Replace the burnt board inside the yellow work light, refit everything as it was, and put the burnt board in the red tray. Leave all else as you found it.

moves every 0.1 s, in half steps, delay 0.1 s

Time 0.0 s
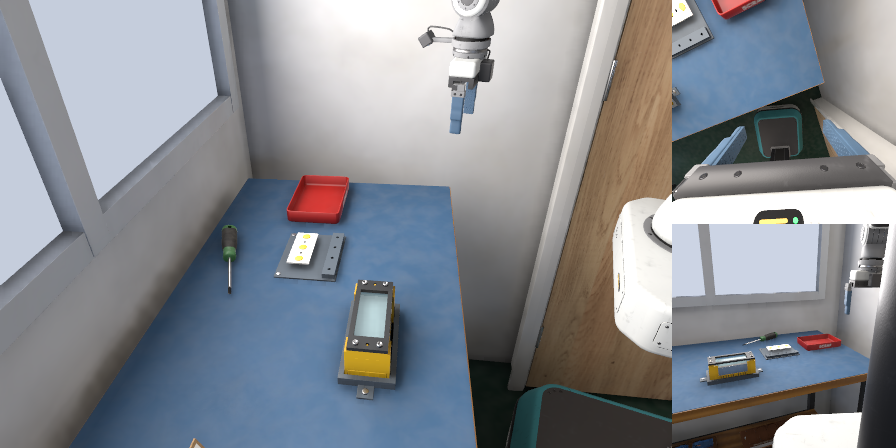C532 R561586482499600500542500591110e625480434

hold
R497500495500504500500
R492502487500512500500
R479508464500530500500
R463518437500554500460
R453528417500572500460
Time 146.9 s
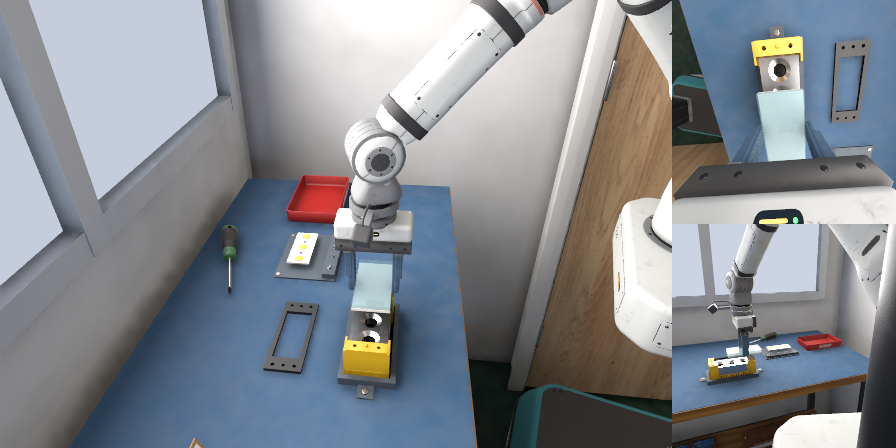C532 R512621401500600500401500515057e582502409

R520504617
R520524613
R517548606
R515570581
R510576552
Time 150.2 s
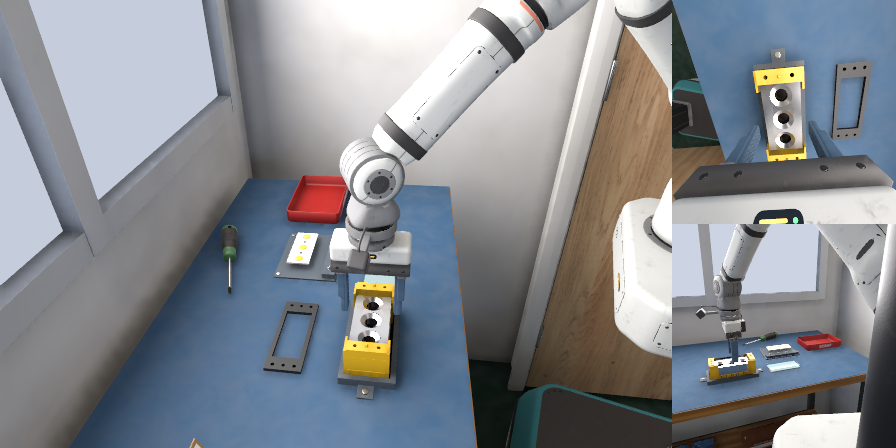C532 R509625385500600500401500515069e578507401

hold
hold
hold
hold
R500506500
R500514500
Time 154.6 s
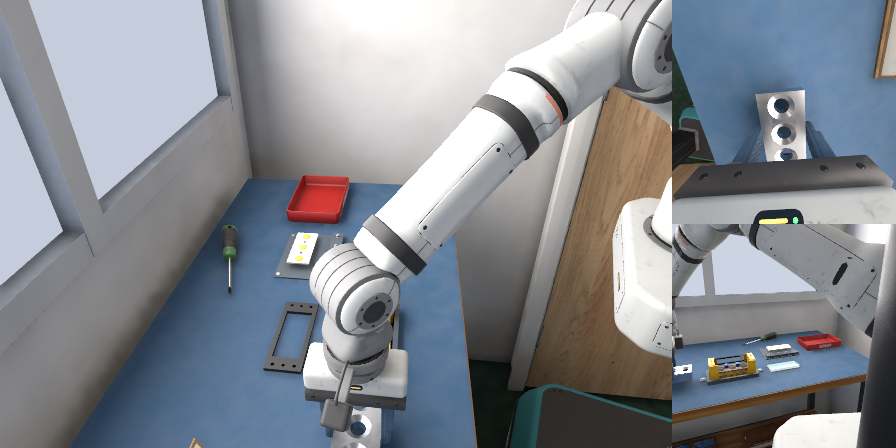C532 R503634339500600500401500515057e572527375

R500514502
hold
hold
R500502500500500500512
hold
hold
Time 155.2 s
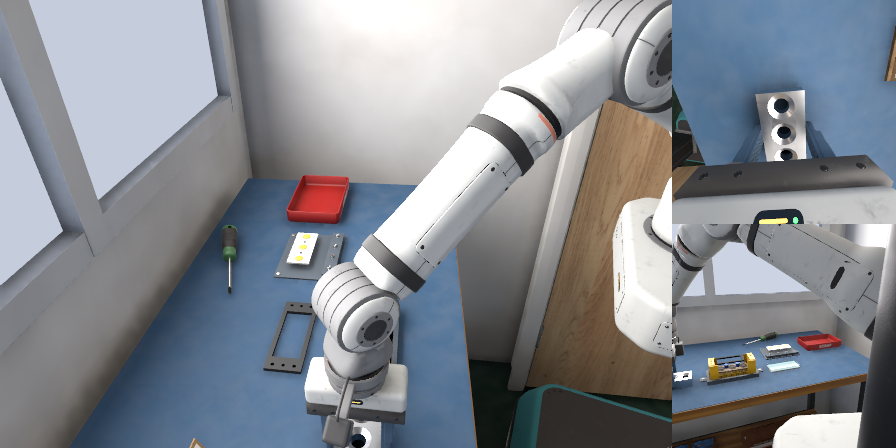C532 R503637339500600500401500515057e571528375

hold
hold
hold
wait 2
R500490500
R500478502
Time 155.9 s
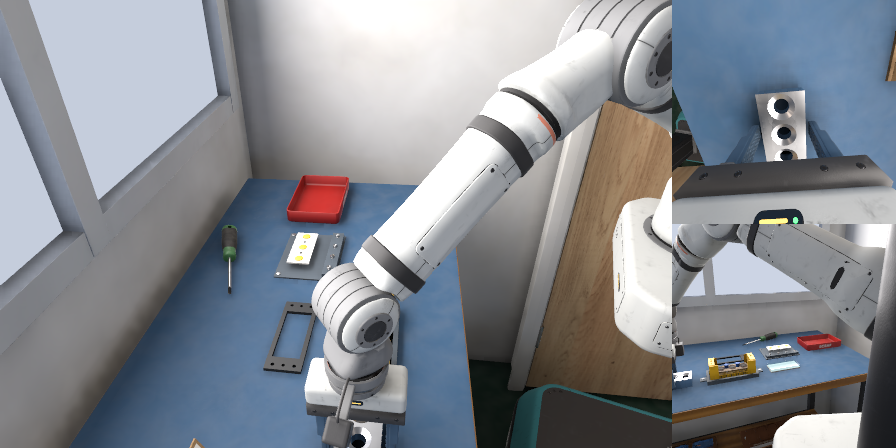C532 R503637339500600500401500515069e571528375

R501454506
R503436517
R507430546
R512438577500500500460
R514460602500500500460
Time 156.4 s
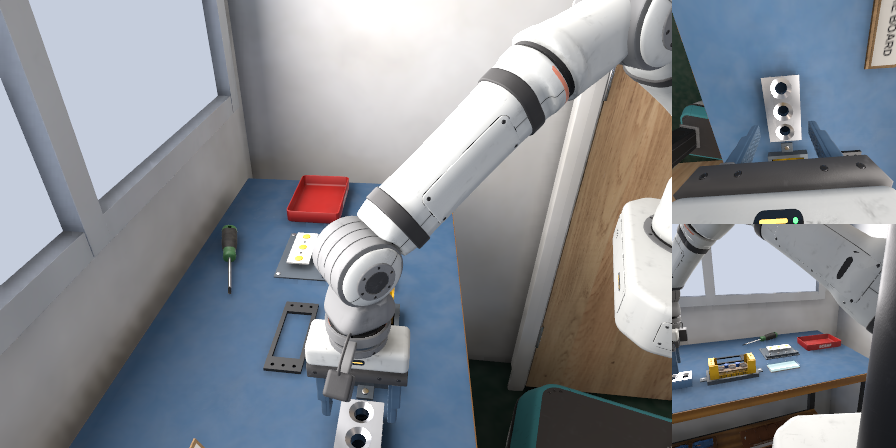C532 R504623347500600500401500515069e576517382

R516482614500500500460
R517496618502500498461
R517498618
R518502616
R517508610500500500500
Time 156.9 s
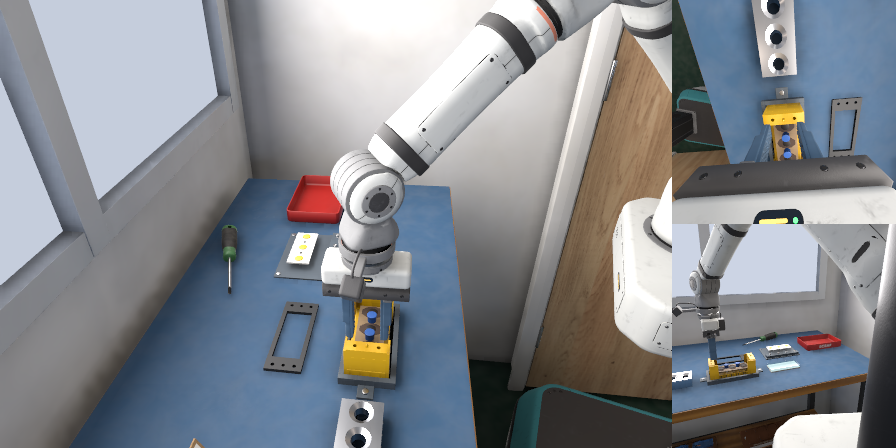C532 R508621377500600500401500515027e579507397

R513532585
R510554554
R504554525
R500536510
R502516502
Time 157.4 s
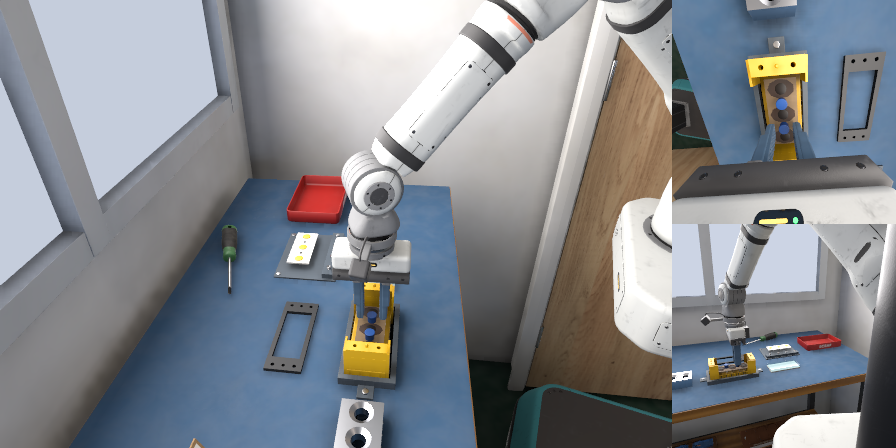C532 R510631390500600500401500515024e576509402

R502506498
hold
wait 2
R500500500
R500504500
R500506500
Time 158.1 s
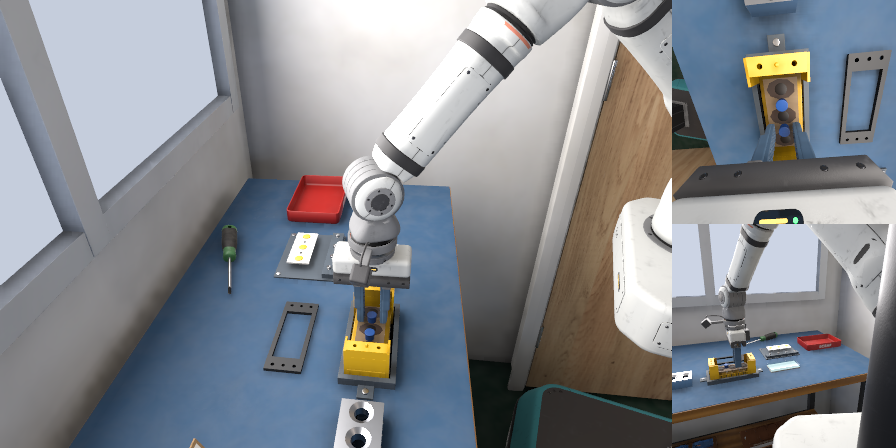C532 R510632390500600500401500515024e576509402

R500508500
R500508500
R500508500
R500500500
hold
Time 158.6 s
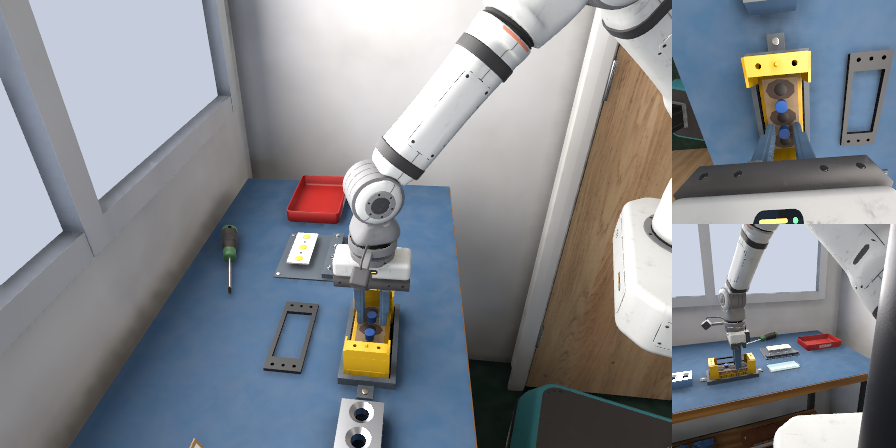C532 R510633390500600500401500515024e575510402

hold
hold
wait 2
R500500500500500500476
hold
hold
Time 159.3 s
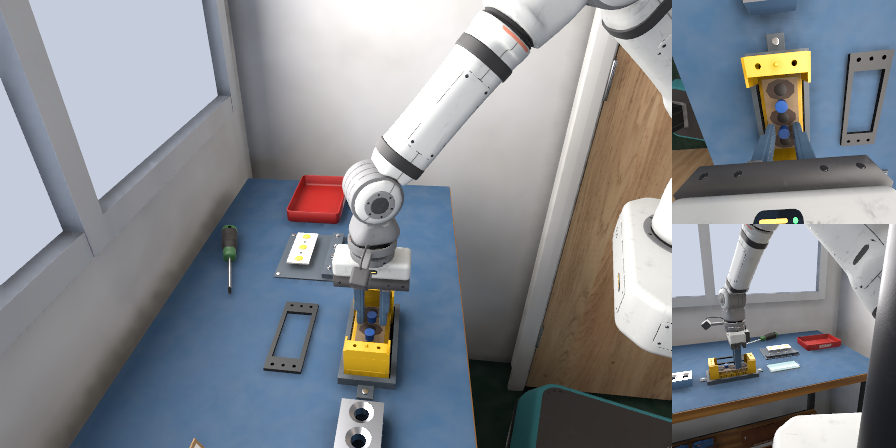C532 R510633390500600500401500515018e575510402

hold
hold
R500500500504500499500
R500500500509500497500
R500500500512500498500
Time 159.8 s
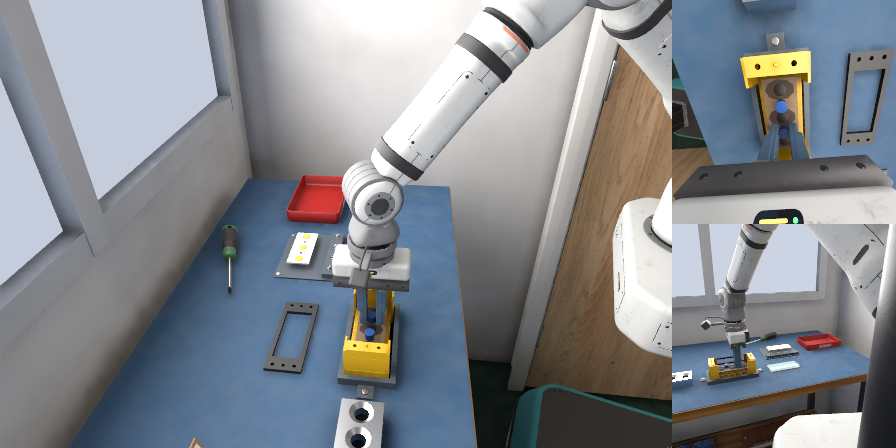C532 R510633390500600502401500515015e575510402

R500500502510500500500
R500502502506500499500
hold
hold
R500498500491500503500
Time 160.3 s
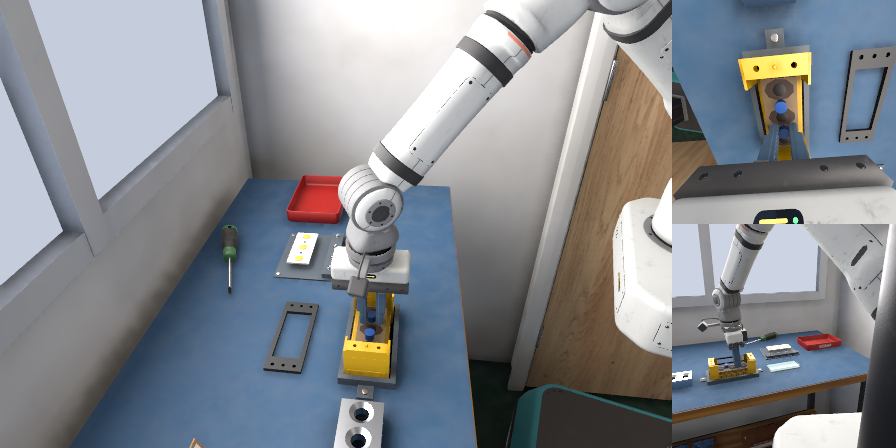C532 R510633390501600508401500515014e575511400

R500492500485500504500
R500478500486500502500
R497462504
R487446518
R474442536
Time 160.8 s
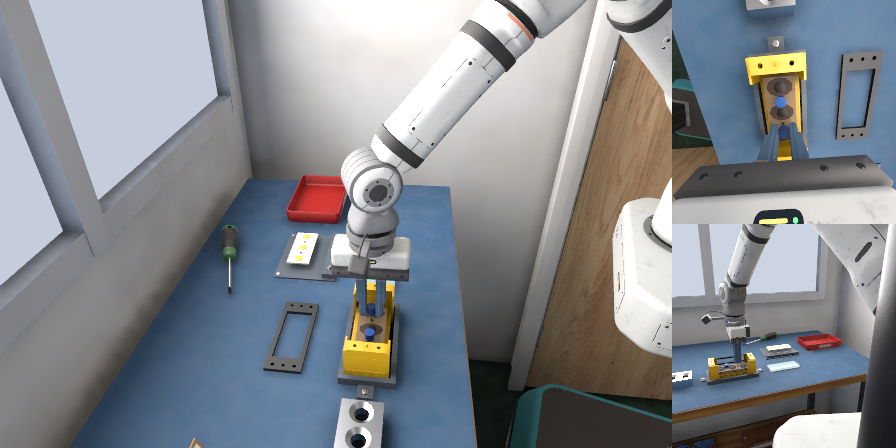C532 R509626391500600500401500515014e578507403

R456458558
R448488573
R443526578
R445552576
R456572562
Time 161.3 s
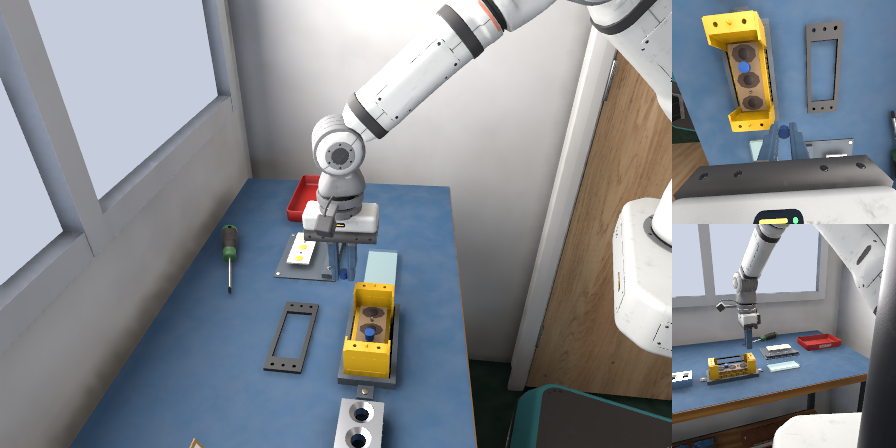C532 R498624406501600500401501515014e574510410

R469576544
R484566522
R495550507
R500530502
R500514500
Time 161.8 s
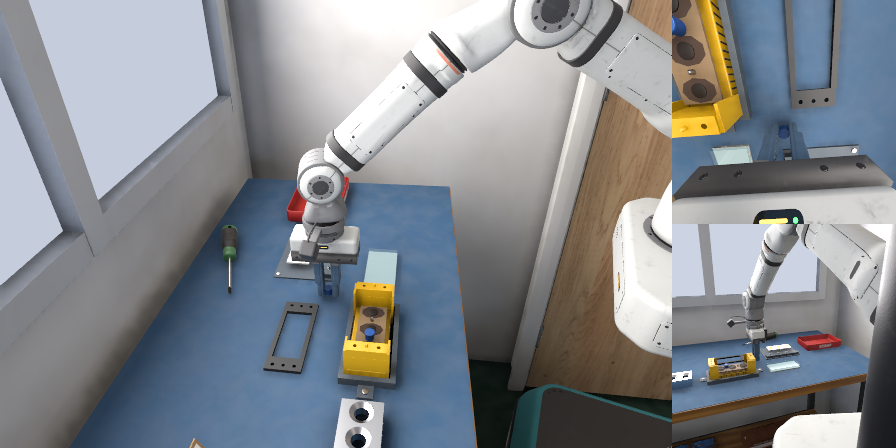C532 R492640414500600500401500515014e564523415

hold
hold
R500500500500500500512
hold
hold
hold
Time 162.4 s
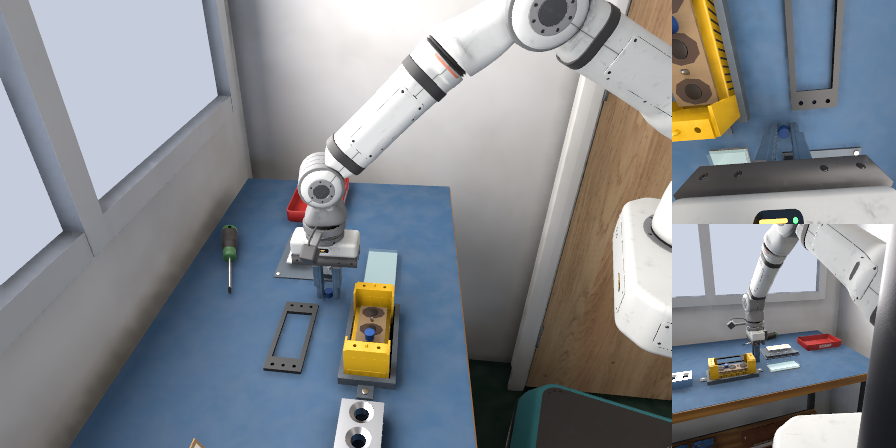C532 R492640414500600500401500515026e564524415

R500502500
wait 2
R502484498
R503464494
R509428479
R519408460
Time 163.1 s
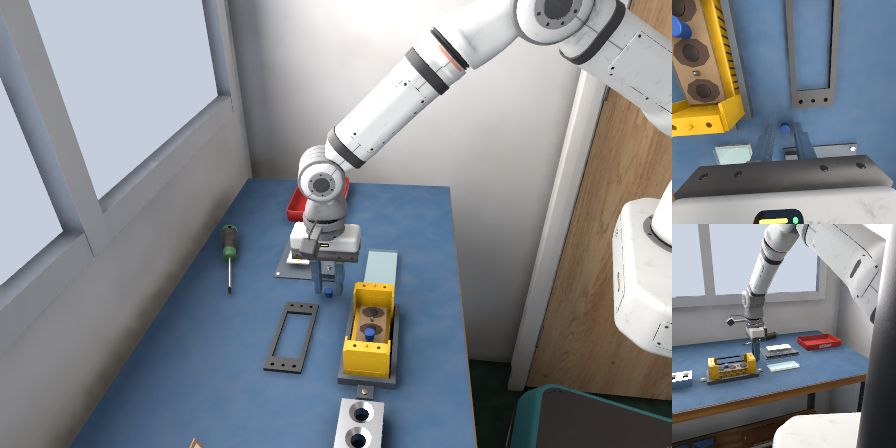C532 R492636413500600500401500515026e565522415

R531414436
R539442419
R543472412
R543492410
R542514414
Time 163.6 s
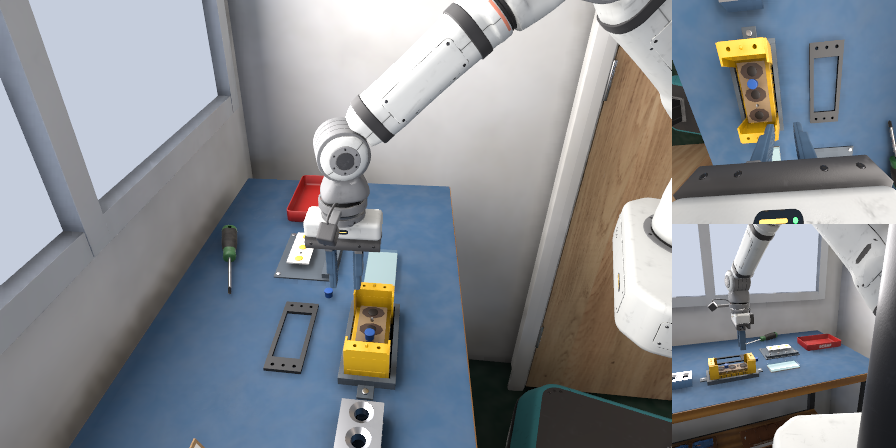C532 R502621393500600500401500515026e576508405

R539530421
R527544444
R518548464
R508540485
R503522494
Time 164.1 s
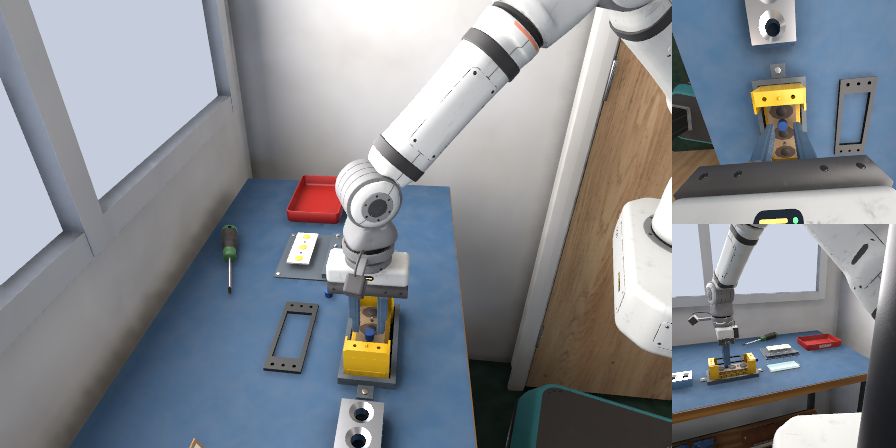C532 R508630380500600500401500515026e576511397

R502508500
hold
R500500500
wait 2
R500500500
R500504500
R500506500
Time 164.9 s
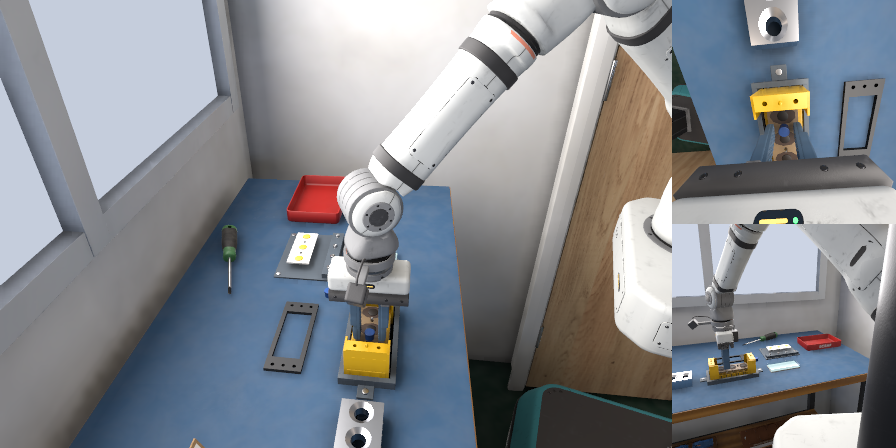C532 R508632380500600500401500515026e575511397

R500508500
R500506500
R500508500
R500500500
hold
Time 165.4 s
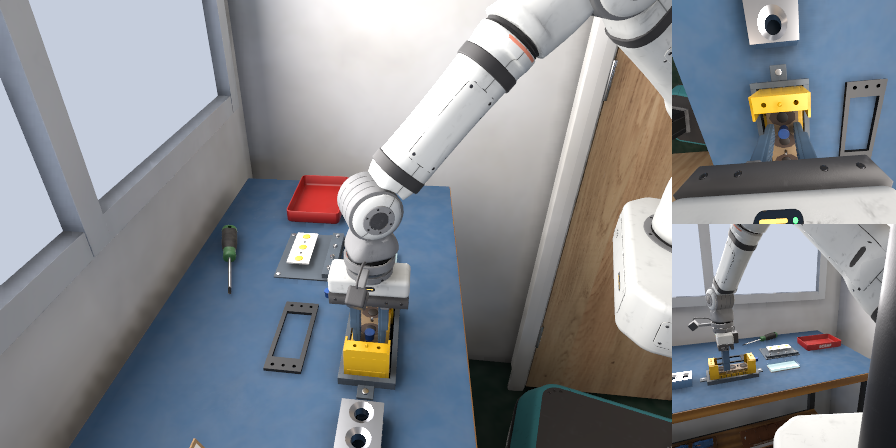C532 R508633380500600500401500515027e574512397

hold
hold
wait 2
R500500500500500500474
hold
hold
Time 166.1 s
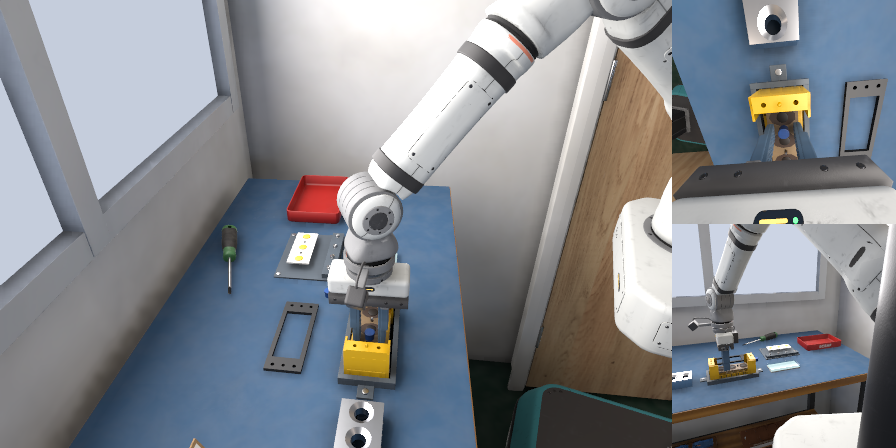C532 R508633380500600500401500515023e574512397

hold
R500500500
hold
hold
R500500500496500501500
R500500500492500501500
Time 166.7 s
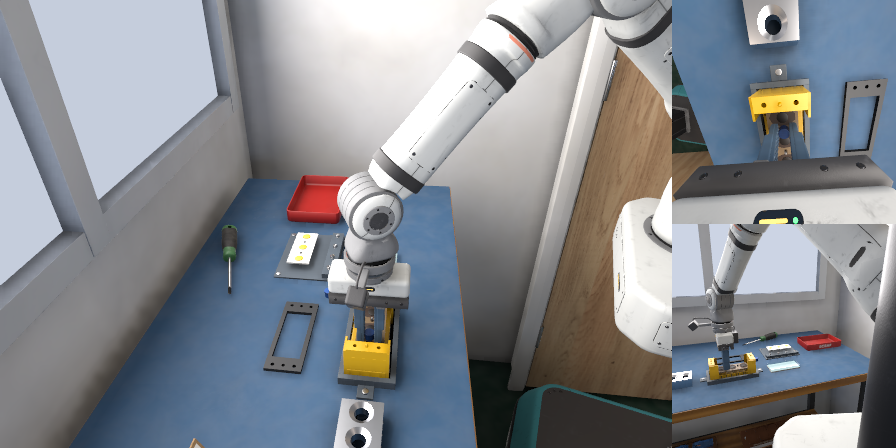C532 R508633380500600499401500515015e575512397

R500500500488500502500
R500498500490500500500
R500500500494500501500
hold
hold
